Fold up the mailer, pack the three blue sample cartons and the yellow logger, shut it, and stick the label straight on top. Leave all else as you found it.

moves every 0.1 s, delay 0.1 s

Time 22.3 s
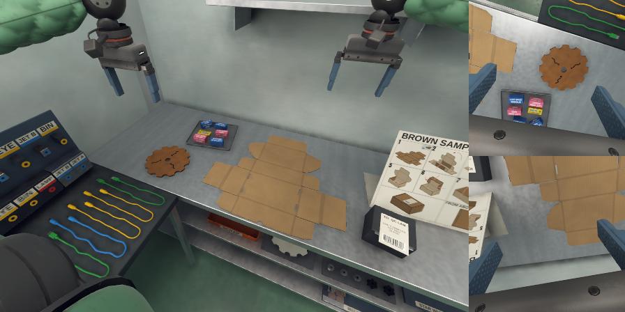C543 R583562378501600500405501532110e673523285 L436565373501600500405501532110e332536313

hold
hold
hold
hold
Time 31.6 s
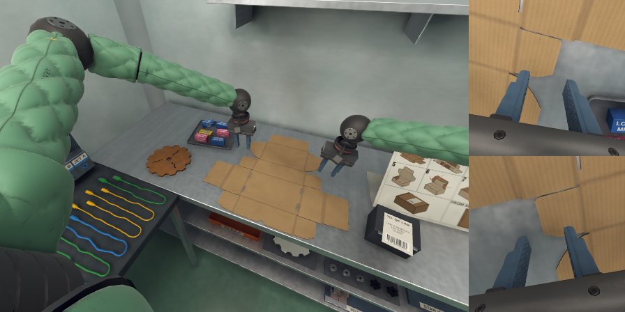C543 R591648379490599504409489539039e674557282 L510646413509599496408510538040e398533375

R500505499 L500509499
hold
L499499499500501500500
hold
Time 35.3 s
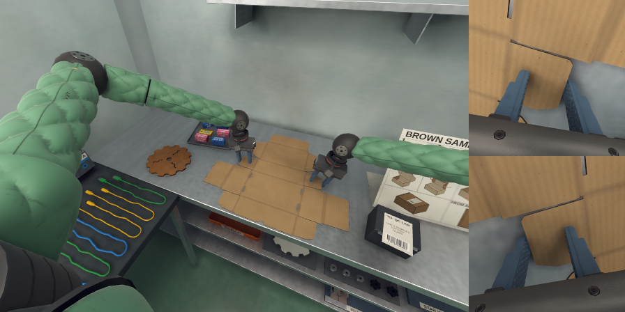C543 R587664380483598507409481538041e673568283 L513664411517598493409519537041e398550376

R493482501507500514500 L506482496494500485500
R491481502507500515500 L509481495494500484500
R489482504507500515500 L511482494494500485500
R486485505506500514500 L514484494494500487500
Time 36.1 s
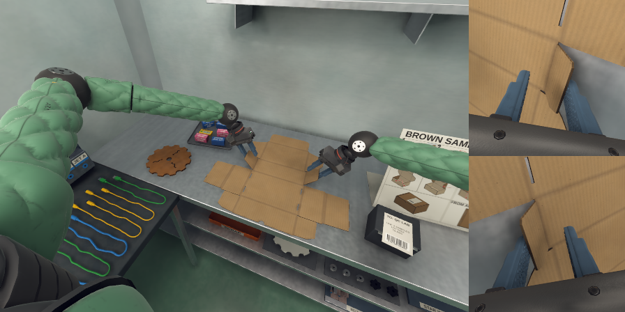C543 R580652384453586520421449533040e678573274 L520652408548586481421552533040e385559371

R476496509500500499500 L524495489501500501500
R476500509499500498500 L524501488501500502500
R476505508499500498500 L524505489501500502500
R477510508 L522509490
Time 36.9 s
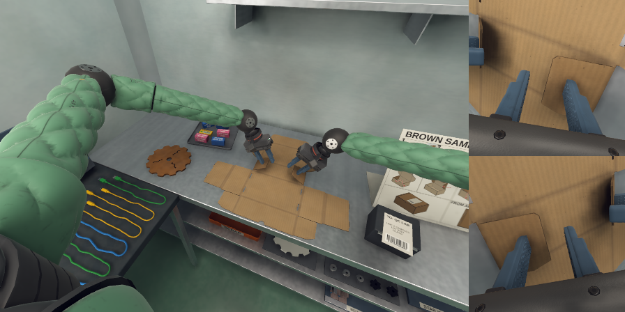C543 R562656391454587519420450534040e668576288 L538657401546587481420550533040e401559377

R497507500 L503507497
R499500499 L501500499
R501495498 L499495499e504501501
R506486497 L494486501e500497500
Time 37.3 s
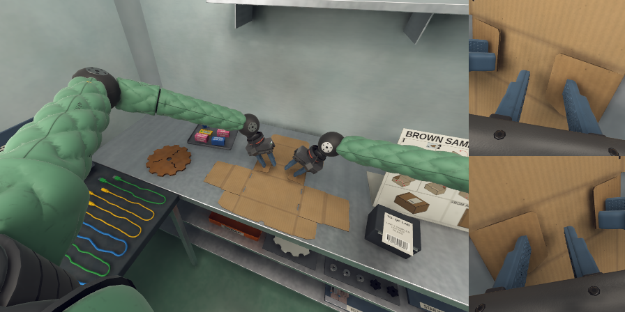C543 R560660391454587519420450534039e667577290 L540660400546587481420550533040e403561378

R512478494 L488478504e493493498
R519477491499500498500 L481477507501500502500
R523479487498500496500 L475480507502500504500
R525484476497500494500 L465484501503500506500
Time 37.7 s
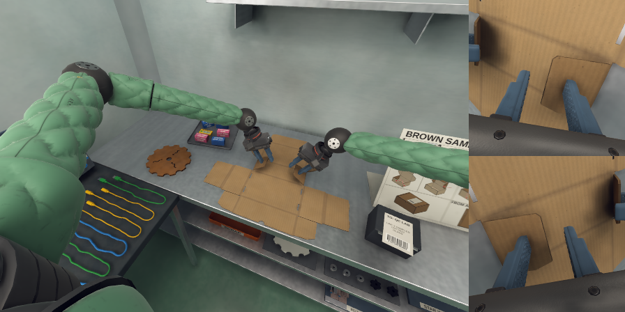C543 R565653390455587519420451534039e670573286 L535653402546587481420549533040e398556376

R524490463497500493500e514485480 L457490491503500508500e477486490
R514497453497500492500e512487482 L458496478503500508500e480485491
R503503449496500491500e508490488 L462503466503500509500
R495508447496500491500e505496492 L466509460503500509500
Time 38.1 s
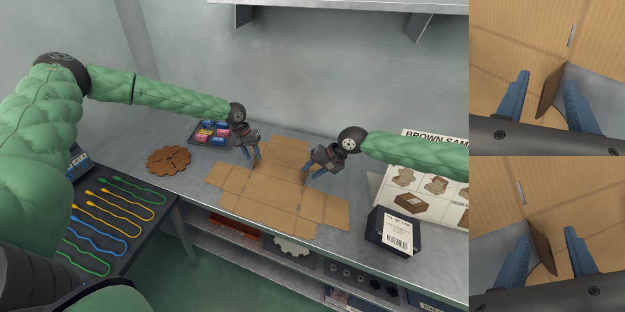C543 R574649377463592516416460536039e677566277 L520649399537592485415540535040e388549372

R494509448496500491500e503499494 L467509460504500509500
R494509448496500491500e503498495 L467509459504500509500
R493509446496500491500e502498497 L466508458504500509500
R493508447496500492500e501500498 L467509457503500509500e484509492
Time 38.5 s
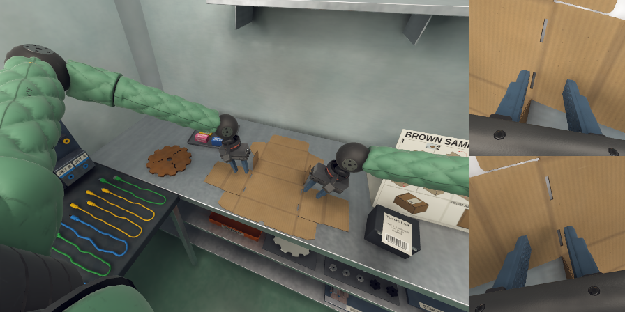C543 R572653356475596511411473537039e679564273 L506653383526596491411527537040e380544368

R494507448496500492500 L468508459503500509500e482517491
R495510453496499492500 L471511463503500509500
R495513461496499493500 L476514470502500507500
R496517476 L486516481501501504500
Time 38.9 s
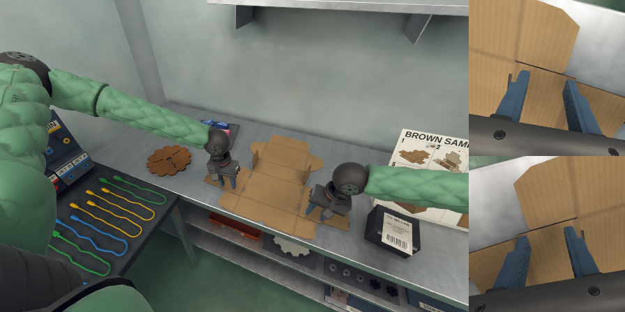C543 R570657336487599506409485538039e681564271 L493657367514599495408515538040e372548364

R498519489 L494519490e503518502
R500516497 L500515496500500501500e504521503
R500510499 L501510498e502517503
R499504499 L500503499e504509502
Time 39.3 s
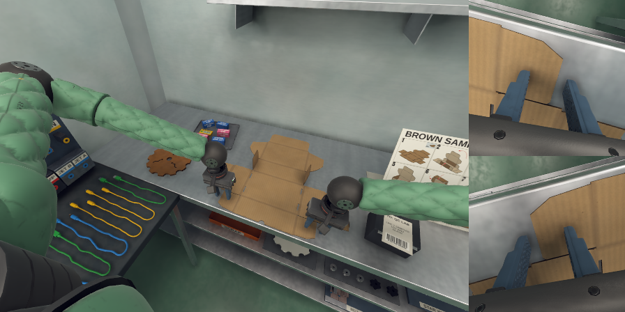C543 R569664329490599504408489538039e680568272 L490664362510599496408511538040e371554363

Le504506501
R499500499500500500500
hold
L501502498
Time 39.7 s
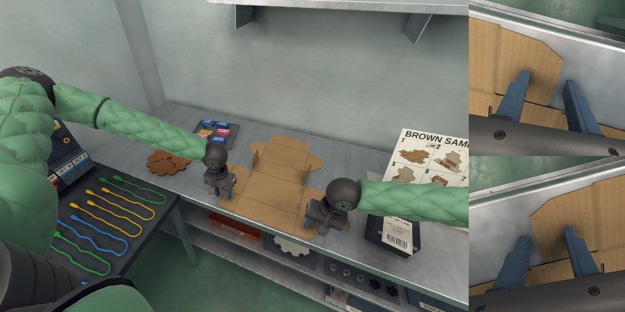C543 R569665330490599504408490538040e680569273 L490665363510599496408510538040e371555363

R497499500 L504501497
R495499501 L507501495
R494499502 L509501495
R494498502 L508500495
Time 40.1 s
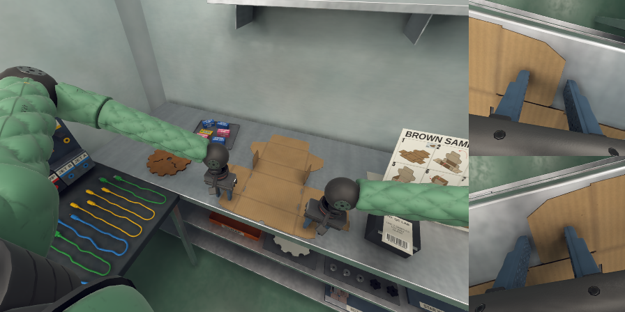C543 R568665330491599504408490538040e679569274 L491665362509600497408510538041e372555364

R496494501e497497506 L506496496
R498490500e498494504 L504491497
R497486500e500493502 L505486497
R496485500e498496503 L505485497
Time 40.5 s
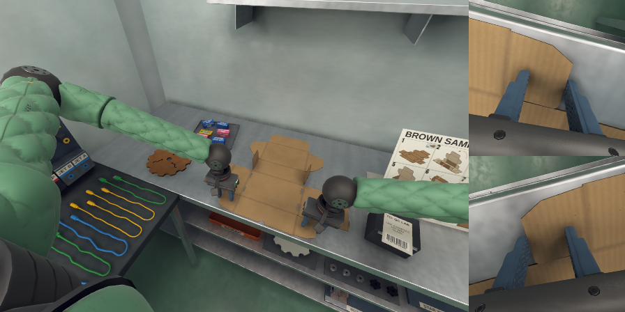C543 R567664330491600503408490538041e678568275 L492664361509600497408509538041e373555365

R496486500e501495501 L505486497499500498500
R498491500501500503500 L503491498499500497500
R503501498502500504500 L498500501499500495500
R507511496502500505500 L494510502498500495500
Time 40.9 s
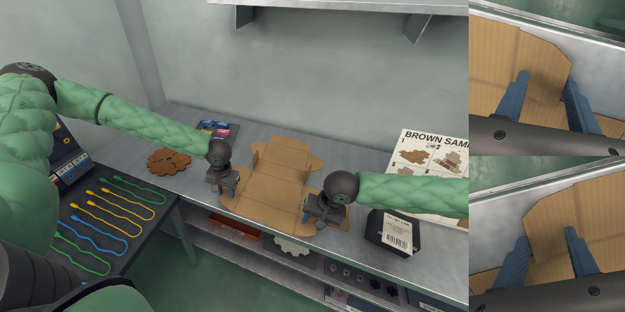C543 R566659330490599504408489538040e679566275 L493659361510599496408511538040e372553364

R506514496502500504500 L493514502498500496500
R503511498502500503500 L498512500499500497500
R497506501 L503506498
R494501502501500501500 L506500497500500499500
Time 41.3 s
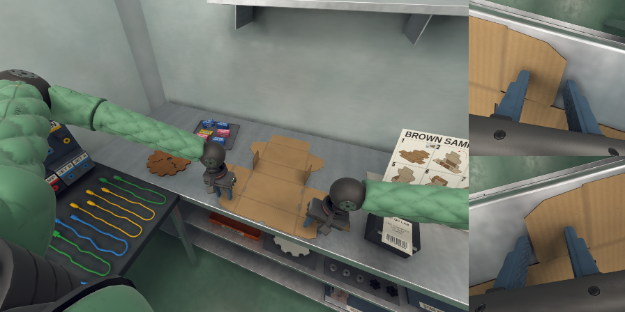C543 R568664330485599506409483538039e681569270 L491664362516599494409517538040e368557361

R494494501501500504500 L506495497498500496500
R497489500503500508500 L505490497497500492500
R496484500505500512500e510499478 L505485496495500487500
R494482501507500515500e511499474 L507482495494500485500
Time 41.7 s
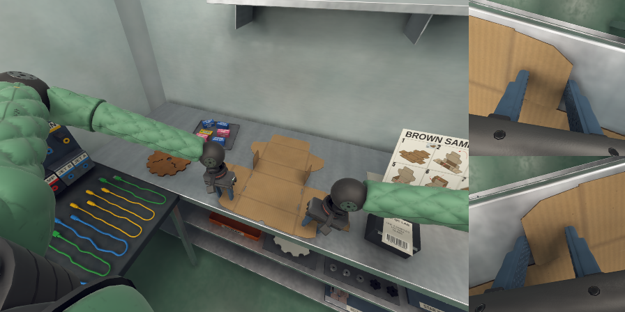C543 R567663330480598508410478538041e682570267 L492663361520598492410522537042e366557360

R491481502507500516500e511501474 L509480495494500484500
R489483503507500515500 L512481494494500484500
R486485505506500513500 L515484494494500486500
R485486506504500511500 L516486493495500489500e501503500
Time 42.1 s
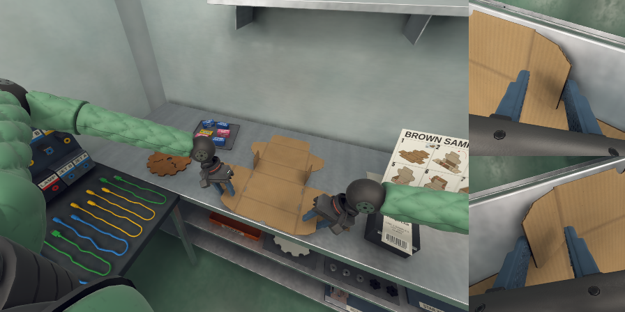C543 R564656332462591516416458535040e687570257 L495656360539591484416542535040e358559354

R482488507503500508500 L519488491497500493500
R480490508 L521489490499500496500
R478493508 L522492489
R476496509500500499500 L523496489500500501500
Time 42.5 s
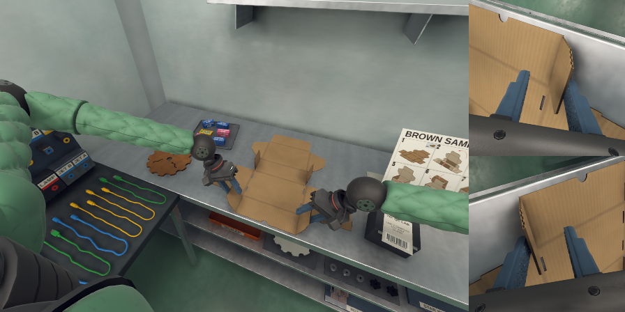C543 R557651335452585520421448533040e686571258 L502651357548585480421552533040e359559355

R476501509500500498500e485505533 L524501489501500502500
R476505509499500498500e484505534 L524505489501500502500
R478510508e484508530 L522510489
R480513507e485512525 L520513490
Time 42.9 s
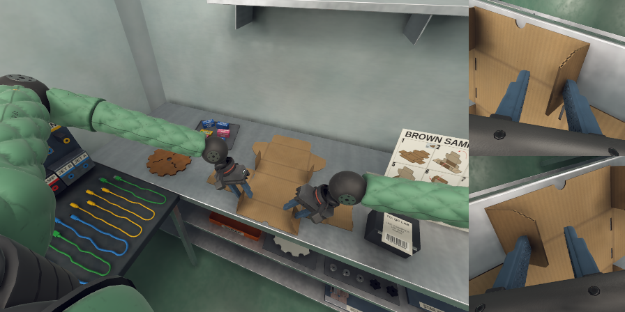C543 R547652339454587519420450534040e680573270 L512652353547586481420550533040e369559362

R484515505e488514518 L516515492
R488516503e491513513 L512516494
R494513501 L506513496
R497507500 L503508497
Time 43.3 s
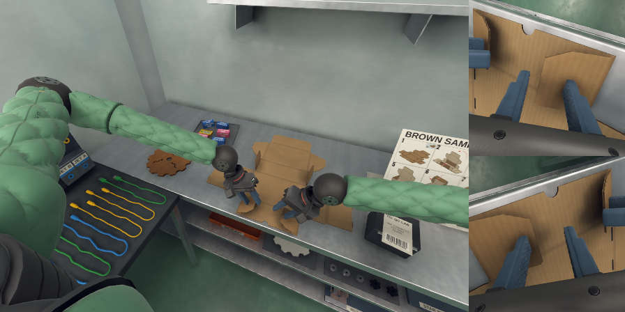C543 R540658341454587519420450534040e675578278 L519658350546586481420550533040e377563366

R499500499 L501501498
R501495498 L499495499
R506487496 L494486501e495491498
R512479494 L488478504
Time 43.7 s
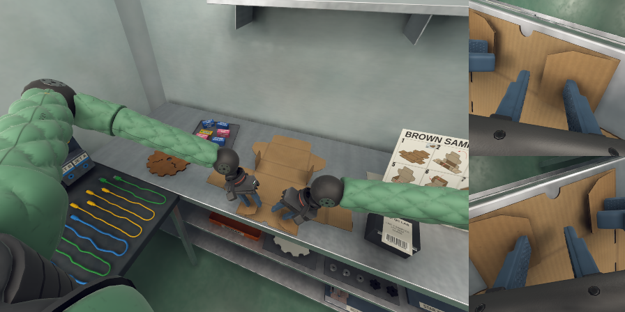C543 R540659341454587519420450534039e675579278 L519660350547586481420550533040e377564367

R519477491500500498500 L482477507501500502500
R523481490499500496500 L478482508503500504500
R523486493499500491500e505479496 L483492506508498504500
R521491499500501486500 L490502502514497503500
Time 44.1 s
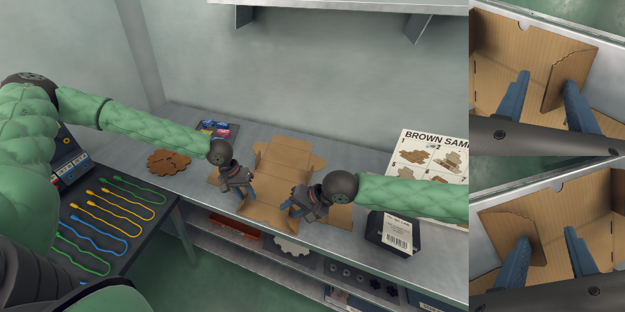C543 R547651339456588519419452534039e679573272 L512652353544588483419548534040e370558363

R519494506502501483500 L495507501517497502500
R519497511503501483500 L496507501518496502492
R518500517504502483500 L496506501518496502500e505511503
R517503523506503484506 L496506499518496502500e507513504
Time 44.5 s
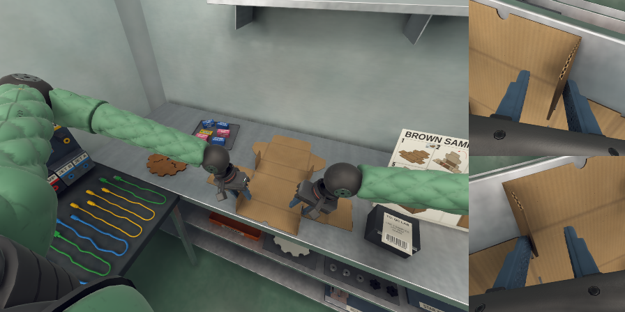C543 R555649341476595521411470534039e678566276 L509654354541591504416537539039e369560362

R516506529507503484500 L495505500518496502500e506513504
R517509532507503485500 L495506500517496502500
R516508533508503485500e482497527 L496504500517496502500
R515508532508503485500e483498526 L495506500518496502496
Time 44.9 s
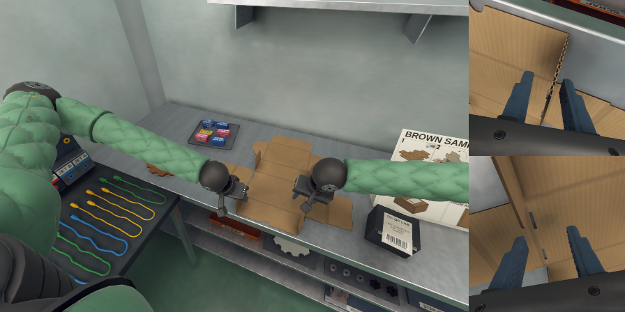C543 R562652352498595530408487536045e673563285 L507657355538588529413524542032e371565363

R512505525507502488500e485499521 L495504500518496502500
R508503516505501492500 L495504500518496502500
R505500508 L496503499518496502500
L496504499517496502500
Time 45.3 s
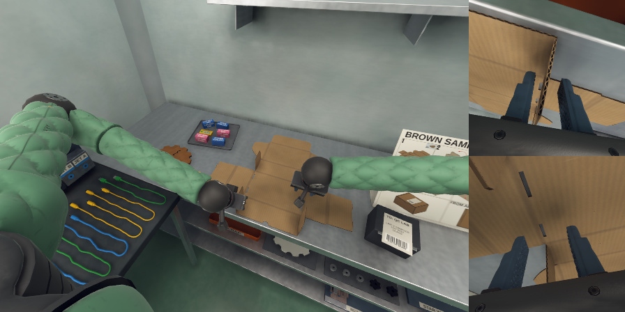C543 R567655363515591538408499538045e667562293 L505659355533579552410511541028e375574364

L497503499514497502500
L498501499510498501500e512510505
L499499499506499501500
R500499498500500499500 L500499499
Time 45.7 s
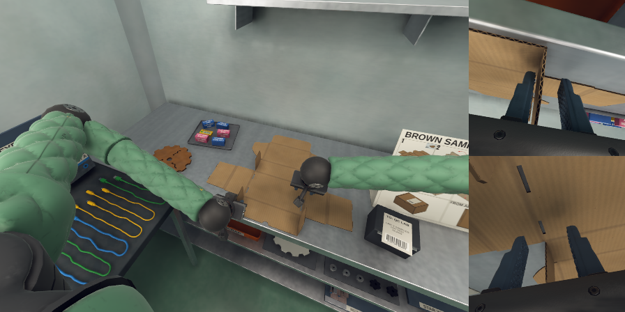C543 R567655364516591539408500538045e667562294 L503661355529568567408501539028e379581365

hold
R500499499
hold
hold
hold
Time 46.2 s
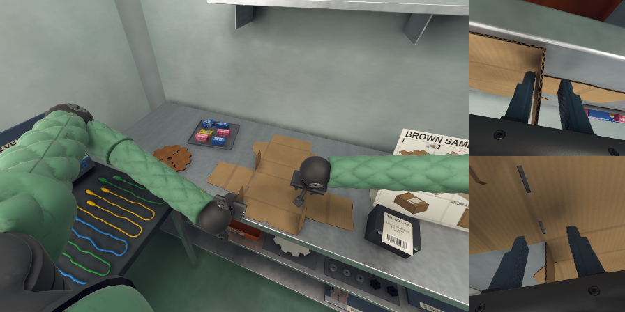C543 R567654364516591539408500538045e667562294 L503660355529567569408500538028e381581366

R501500498
L501499499
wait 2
L500499499
R504498499 L503499499500500500484
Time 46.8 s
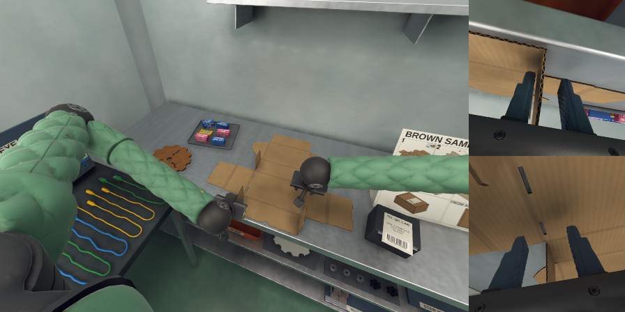C543 R567655364516591539408500538045e667562294 L504660355529567569408500538028e381581366

R509498498 L508498497
R511499498501500501500 L510498497500500500472
hold
hold
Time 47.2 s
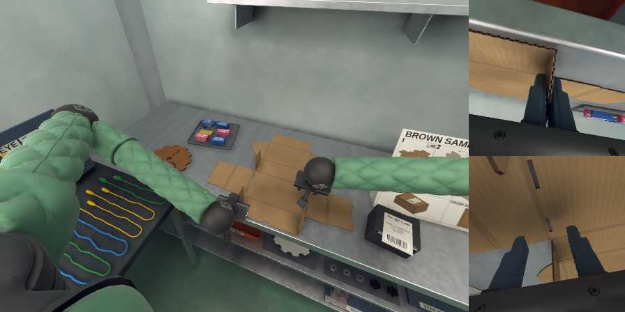C543 R571655363516591539408500538045e669562291 L506660355528567569408500538003e383582367

hold
L500498499498500501500
R500498499 L501496500495500502500
L501495501490500504500e501482504
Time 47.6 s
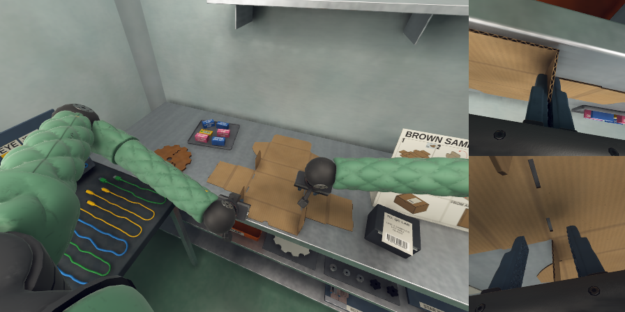C543 R571655363516591539408499538045e669562291 L506660355528568567408500538002e384582367

L502493502486500506500
L502493503482500508500
L502493503481500508500
L502494504481499508500e505475506
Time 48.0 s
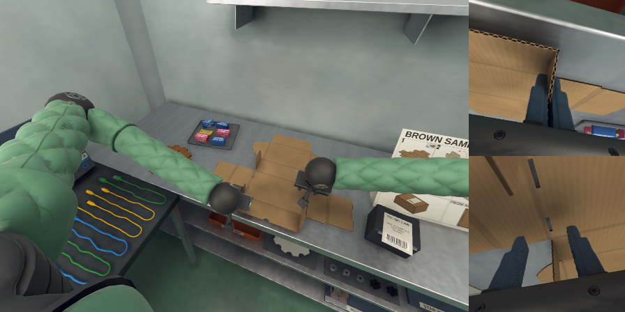C543 R571655363516591539408499538045e669562291 L507658356522583552408500538002e384574369

L502494505481499508500e508477506
L503494505481500508500e508480506
L503495505481500508500e509483506
L503495505481500508500e513484507
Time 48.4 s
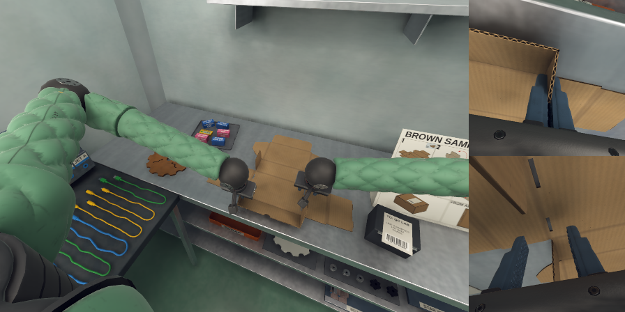C543 R571655363516591539408499538045e669562291 L508656359512595529408500538002e385565371

Re498500503 L503496505481499508500e513490506
L503497505482499508500e515494507
L503497506482500508500
L503498506481500508500
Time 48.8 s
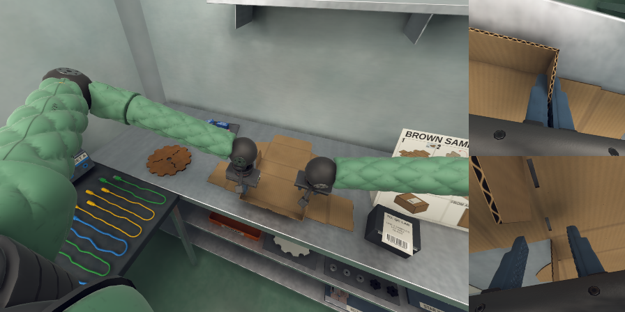C543 R571654363516591540408499538045e669561291 L509654361502600503407501538002e389559373

L503498506481500508500
L503499506481500508500
L503499505482500508500
L503500506482500508500
